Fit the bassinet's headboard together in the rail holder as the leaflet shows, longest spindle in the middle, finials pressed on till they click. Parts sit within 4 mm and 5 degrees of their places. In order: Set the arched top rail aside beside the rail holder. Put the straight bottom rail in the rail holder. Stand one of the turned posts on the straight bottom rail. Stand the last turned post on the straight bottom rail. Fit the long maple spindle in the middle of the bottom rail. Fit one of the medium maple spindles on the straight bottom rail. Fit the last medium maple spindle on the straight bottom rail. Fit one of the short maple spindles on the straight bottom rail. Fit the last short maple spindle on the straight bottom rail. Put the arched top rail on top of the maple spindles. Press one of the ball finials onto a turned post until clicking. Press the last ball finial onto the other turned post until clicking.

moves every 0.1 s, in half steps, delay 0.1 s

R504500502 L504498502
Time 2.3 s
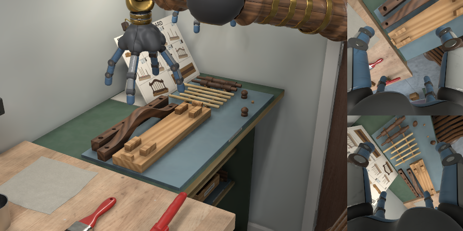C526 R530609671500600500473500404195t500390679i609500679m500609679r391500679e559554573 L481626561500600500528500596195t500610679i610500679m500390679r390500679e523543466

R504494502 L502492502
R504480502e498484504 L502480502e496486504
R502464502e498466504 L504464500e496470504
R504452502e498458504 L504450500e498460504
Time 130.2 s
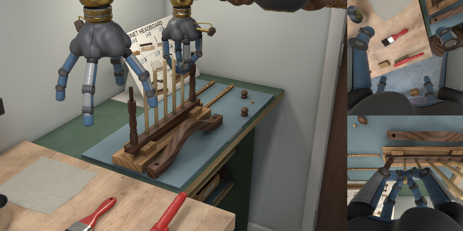C526 R509637620500600500403500478008t500486677i514500676m501514677r486501676e573555538 L463606493500600500520500598195t500610679i610500679m500390679r390500679e545528429

Rt500498499i502500499m500502499r498500499
Rt500494500i506500500m500507500r494500500
R504498502t500487501i515500501m499516500r485499501
Rt500482502i519500502m499519501r481499502
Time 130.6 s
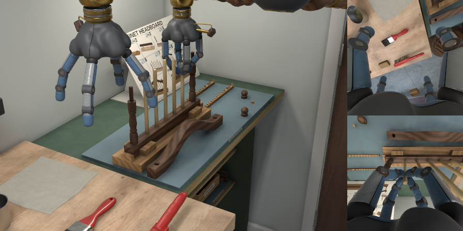C526 R509637620500600500403500478014t500483676i517500676m501516677r484501676e573555538 L463606493500600500520500598195t500610679i610500679m500390679r390500679e545528429

Rt500480501i521500502m499520501r479499502
Rt500486501m500514502
hold
hold
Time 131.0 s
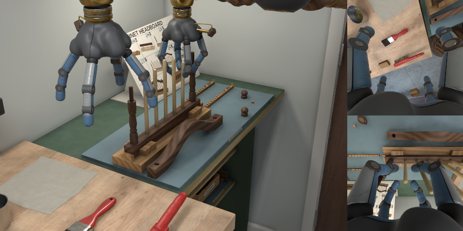C526 R510637620500600500403500478058t500461678i539500678m500538678r462500678e573555538 L463606493500600500520500598195t500610679i610500679m500390679r390500679e545528428

hold
Rm500501500
R502492502
R502484502
R504472502
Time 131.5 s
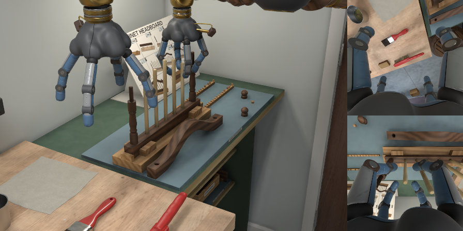C526 R509637620500600500403500478064t500458679i542500678m500541679r459500678e573555538 L463606493500600500520500598195t500610679i610500679m500390679r390500679e545528428

R504458498e500490500
R504440492e502480496
R505428486
R507420474
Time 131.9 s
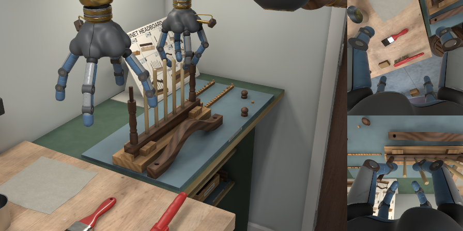C526 R510628619500600500403500478064t500458679i542500678m500542679r459500678e574551537 L463606493500600500520500598195t500610679i610500679m500390679r390500679e545528428

R508420462
R509428447
R511440437500502498500
R510464429
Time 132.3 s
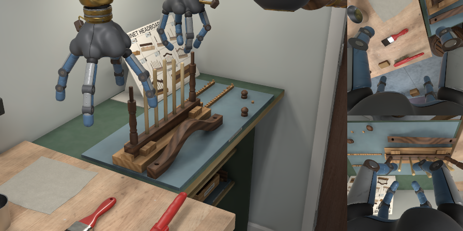C526 R511611611499600500403499478064t500458679i542500678m500542679r459500678e580542532 L463606493500600500520500598195t500610679i610500679m500390679r390500679e545528428

R510490427500502500500
R510524431
R511550437
R507570450
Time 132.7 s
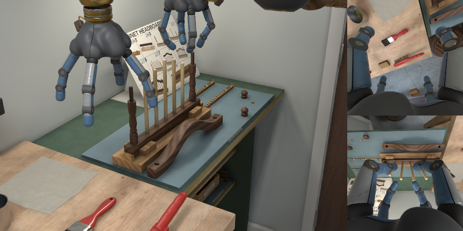C526 R512609595500600501402500479064t500458679i542500678m500542679r459500678e589541523 L463606493500600500520500598195t500610679i610500679m500390679r390500679e545528429

R506582460498502500500
R506592468
R507594474
R507588480e512556493
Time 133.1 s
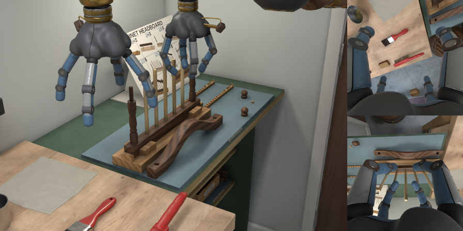C526 R513627585501600500402501480064t500458679i542500678m500542679r459500678e595550519 L463606493500600500520500598195t500610679i610500679m500390679r390500679e545528429

R507582482
R505566488
R504550494
R502534500
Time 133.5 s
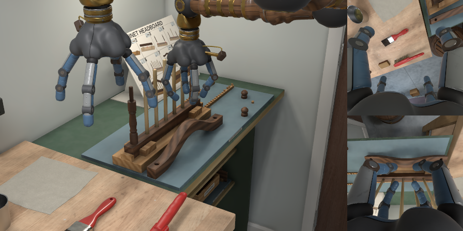C526 R514645580500600500402501480064t500458679i542500678m500542679r459500678e597560518 L463606493500600500520500598195t500610679i610500679m500390679r390500679e545529429

R502518502
hold
hold
R504498502500502500500
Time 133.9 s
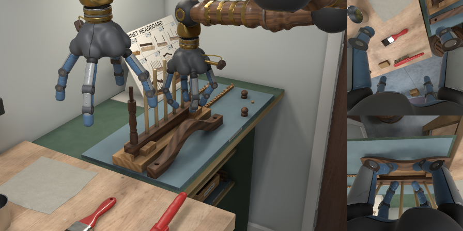C526 R514650580500600500402500480064t500458679i542500678m500542679r459500678e597563518 L463606493500600500520500598195t500610679i610500679m500390679r390500679e545529429

hold
hold
R502510502
R500526502
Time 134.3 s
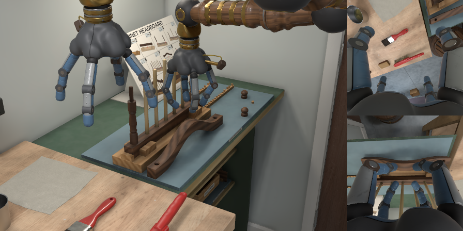C526 R514650580500600500402500481064t500458679i542500678m500542679r459500678e597563518 L463606493500600500520500598195t500610679i610500679m500390679r390500679e545529429

R500548502
R500564502
R502564502e495544512
R502552502
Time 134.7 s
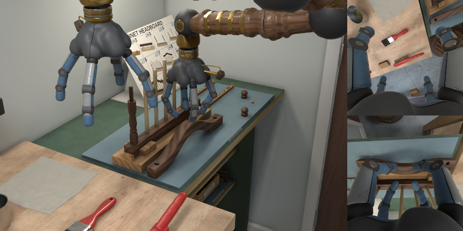C526 R514660580501600500402501481064t500458679i542500678m500542679r459500678e596568520 L463606493500600500520500598195t500610679i610500679m500390679r390500679e545529429

R502538500
R504526502 L504498502
R502512502
R502504502
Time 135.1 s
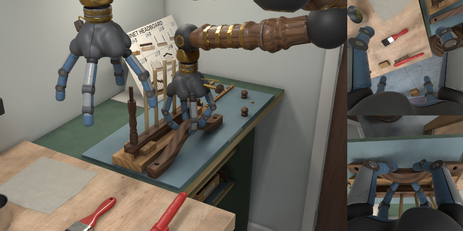C526 R514669580501600500402501481064t500458679i542500678m500542679r459500678e596574521 L463606493500600500520500598195t500610679i610500679m500390679r390500679e545528429

hold
hold
Rt500502500i498500500m500497500r502500500
Rt500505500i496500500m500495500r504500500
Rm500495500
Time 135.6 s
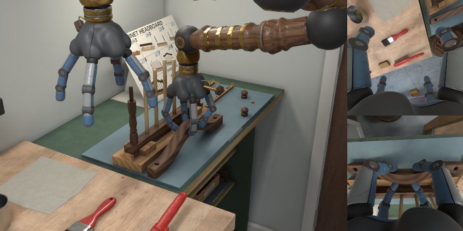C526 R513670580500600500402500481062t500459679i541500678m500541679r460500678e596574521 L463606493500600500520500598195t500610679i610500679m500390679r390500679e545528429

Rt500505500i496500500m500494499r504500500
Rt500505500i496500500m500494499r504500500
Rt500505500i496500500m500495500r504500500
Rt500499500i496500500m500501500r504500500
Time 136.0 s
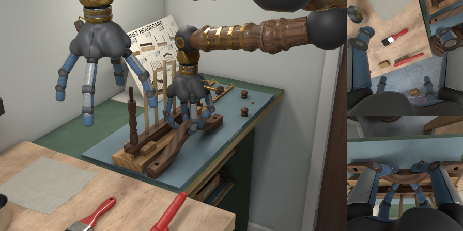C526 R513670580500600500402500481049t500466679i536500679m500534679r464500679e596574521 L463606493500600500520500598195t500610679i610500679m500390679r390500679e545528429

Rt500499500i499500500m500501500r499500500
Rt500505498i496501498m500494497r505500498
Rt500510497i490501496m500488496r510500496
Rt500512496i486501494m500484494r515500494
R502492502t500510496m502487495
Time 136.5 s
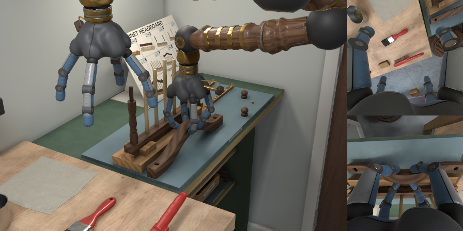C526 R513670580500600500402500481044t500468679i533499678m498532678r467502678e596574521 L463606493500600500520500598195t500610679i610500679m500390679r390500679e545528429

R502484502m504488495r512497495
R502470502i491504496m505489495r511494495
R502456502
R502438502
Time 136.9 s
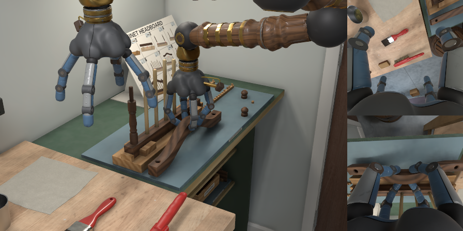C526 R513666580500600500402500481041t500469678i531497677m497530677r469504677e596572521 L463606493500600500520500598195t500610679i610500679m500390679r390500679e545528429

R502424502i491505496m506490495r510492495
R498414504500498500500e494464498
R496408506
R494404508i491506496m507490496r510491496
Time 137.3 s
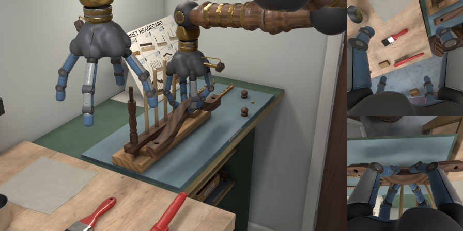C526 R513649581500600500402500480041t500469678i531497677m497530677r469503677e596564519 L463606493500600500520500598195t500610679i610500679m500390679r390500679e545528429

R493400510
R493398512500498500500
R493396510t500509496i491507496m508490495r510490495
R491398513
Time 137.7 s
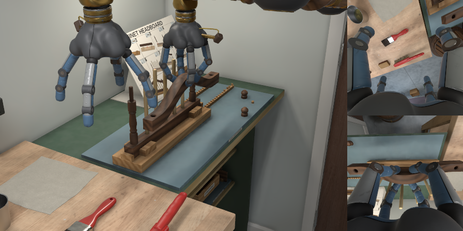C526 R511628582500600500402500479041t500469678i531497677m497530677r469503677e595552519 L463607493500600500520500598195t500610679i610500679m500390679r390500679e545528429

R487400517
R477410525500498500500i490508496e465464528
R468424532e456470536
R460446540
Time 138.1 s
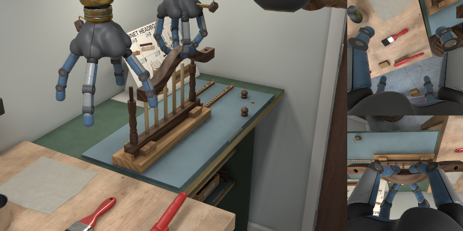C526 R506607586500600500402500478041t500469678i531498677m497530677r469503677e591541522 L463606493500600500520500598195t500610679i610500679m500390679r390500679e545528429

R458466542500498500500i490509496m509490496r510489496
R464486538
R471500530
R483506519i490509495m510489495
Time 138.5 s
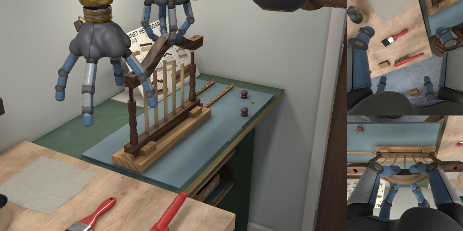C526 R497602595500600500403501477042t500469678i531498677m497530678r469503677e582537530 L463607494500600500520500598195t500610679i610500679m500390679r390500679e545528429

R495504510
hold
R504498502
hold
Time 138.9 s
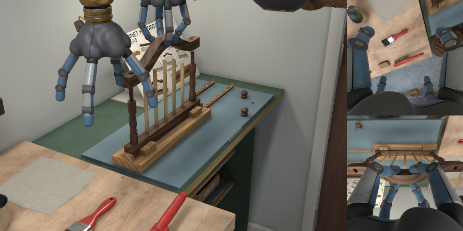C526 R495603596500600500403500477042t500469678i531498677m497530678r469503678e579538533 L463606493500600500520500598195t500610679i610500679m500390679r390500679e545528428

hold
hold
hold
hold
hold
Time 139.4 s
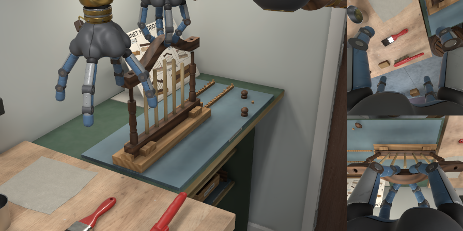C526 R495603596500600500403500477042t500469678i531498677m497530678r469503678e579538533 L463606493500600500520500598195t500610679i610500679m500390679r390500679e545528429

hold
R504506504498502500500
R504516506498504502500
R502522506498504502500
R502522502
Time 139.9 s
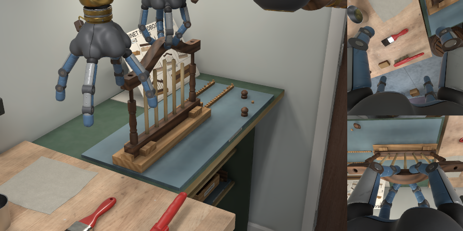C526 R495606597499600500402499479042t500469678i531498677m497530678r469503678e579539533 L463606493500600500520500598195t500610679i610500679m500390679r390500679e545528428

R504524502
R504524502
R504522502
R502516502
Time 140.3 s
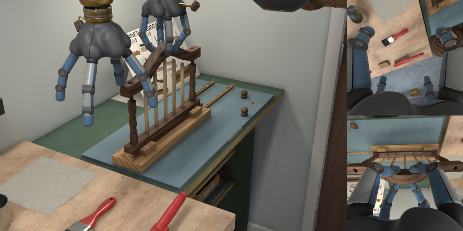C526 R495612597499600499402499479042t500469678i531498677m497530678r469503678e579542533 L463606493500600500520500598195t500610679i610500679m500390679r390500679e545528428

R502510502
R504506502t499510495i491510496r511489495
R504504502
R504502502
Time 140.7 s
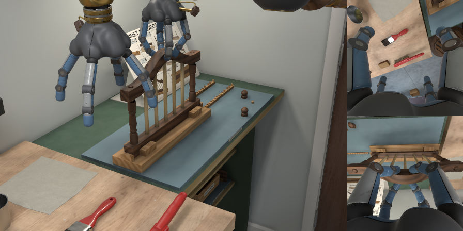C526 R495615597499600499402499480042t500469678i531498677m497530678r469503678e579544533 L463606493500600500520500598195t500610679i610500679m500390679r390500679e545528428

R504502502
R504502502
R502502502
R502502502
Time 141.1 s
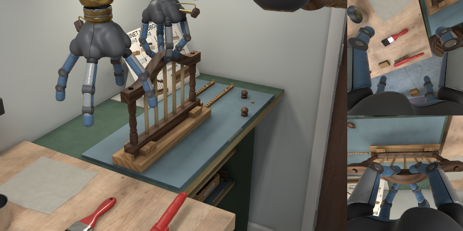C526 R495616597499600499402499479041t500469678i531498677m497530678r469503678e579544533 L463606493500600500520500598195t500610679i610500679m500390679r390500679e545528428

R504506502
R504506502
R504504502
hold
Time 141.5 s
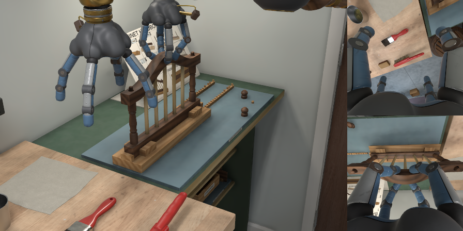C526 R495617597499600499402499479041t500469678i531498677m497530678r469503677e579545532 L463606493500600500520500598195t500610679i610500679m500390679r390500679e545528428

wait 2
R502502502t500505498i495504498m504494498r505496498
Rt500500501i499500500m500499500r501500500
Rt500499500i501500500m500501500r499500500
Rt500498500i502501500m501502500r498499500
Rt500498499i503501500m501502500r498499500
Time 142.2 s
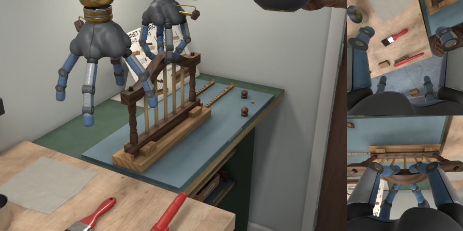C526 R495617597499600499402499480044t500468679i532497677m496531678r467504678e578545533 L463606493500600500520500598195t500610679i610500679m500390679r390500679e545528429

Rt500497500i503501500m501503500r497499500
Rt500493500i508501501m502508500r493498500
Ri507502501m503508501r493497501
Rm502506501r495498501
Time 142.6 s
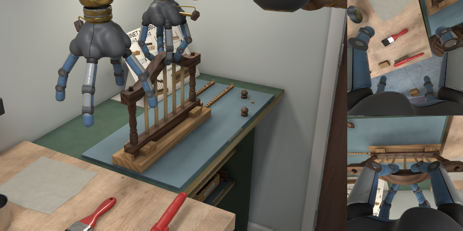C526 R495618597499600499402499480055t500462678i537499678m498537678r463502678e578545533 L463606493500600500520500598195t500610679i610500679m500390679r390500679e545528429

hold
R502496502m501501500r500499500
R502490502r500499500
R506478504
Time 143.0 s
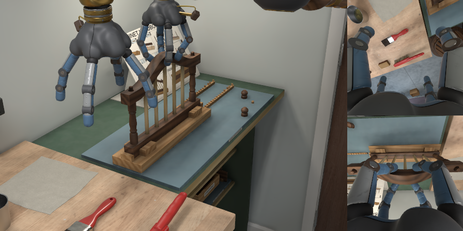C526 R495617597499600499402499479061t500460678i541500678m500541679r460500679e578545533 L463606493500600500520500598195t500610679i610500679m500390679r390500679e545528428

R510466505
R521458511
R535454518
R549460527
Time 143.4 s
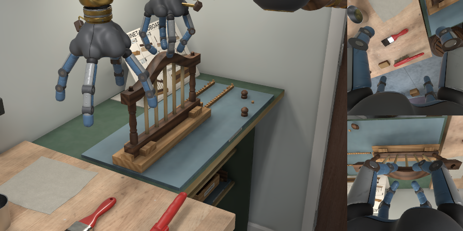C526 R498610598499600499402499480062t500460678i541500678m500541679r460500679e579542532 L463606493500600500520500598195t500610679i610500679m500390679r390500679e545528428

R566474539
R579494546
R585512548500498498500
R585528548
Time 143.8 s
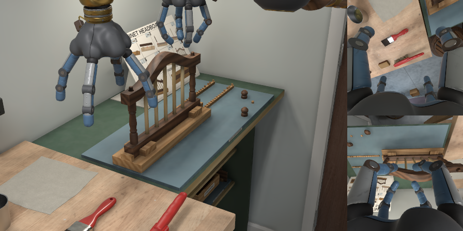C526 R513606606498600499402498479062t500460678i541500678m500541679r460500679e583538529 L463606493500600500520500598195t500610679i610500679m500390679r390500679e545528429

R581540548
R576552544502500498500e500536496
R574562542e496546500
R570570538
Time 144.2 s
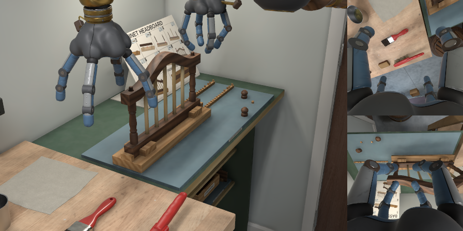C526 R529616616499600499402499478062t500460678i541500678m500541679r460500679e584541528 L463607493500600500520500598195t500610679i610500679m500390679r390500679e545528429

R566572539
R566574537
R566574537
R566572537
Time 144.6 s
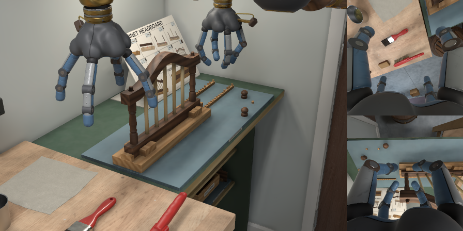C526 R544633624499600499402499478062t500460678i541500679m500541679r460500679e583551528 L463606493500600500520500598195t500610679i610500679m500390679r390500679e545529429

R566572539502498498500
R564574537e489558517
R562576535e489562521
R558576533500500500500e489558521
